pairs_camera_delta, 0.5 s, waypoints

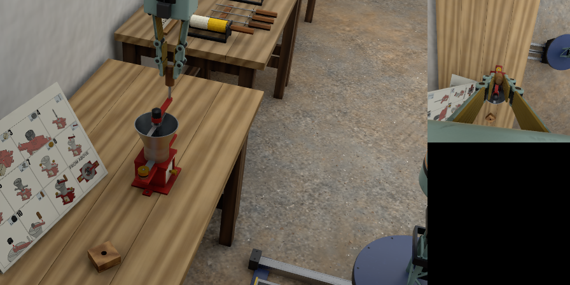R -118 -203 1498, -6 79 61, 96 22 -19, 25. Camera 1078, 6 -79 -61

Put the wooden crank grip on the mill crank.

position x=-1 y=+10 z=+8 grip=-9
